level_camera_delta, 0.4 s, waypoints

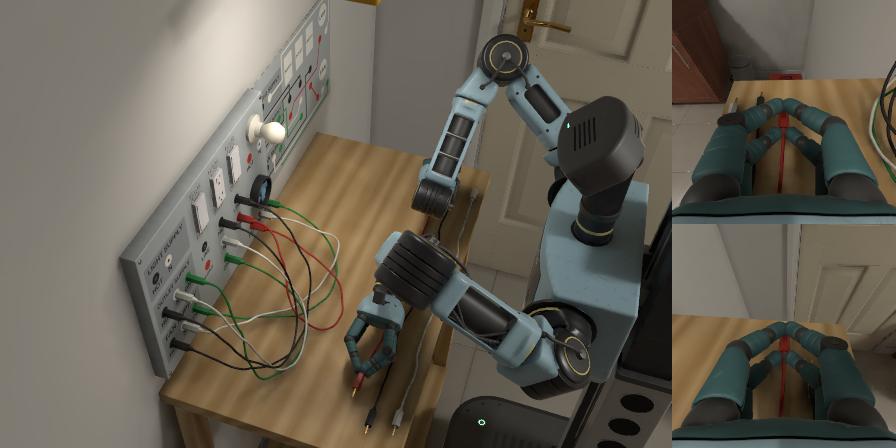R 244 1116 1272, 22 41 88, 97 0 -25, 0, tips 19 -4 132, 19 7 132, -19 8 131, -19 -9 131. L 52 1116 743, -34 41 -85, -93 0 38, 0, tips 19 6 130, 19 -7 131, -19 -9 131, -19 9 131. Base. Camera 1169, 0 71 70, 100 0 0

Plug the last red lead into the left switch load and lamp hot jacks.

R426477461494458474500t500506497i500490496m500494498r500507498 L436406527532538501500t500497499i500505498m500505498r500494497 B500500500
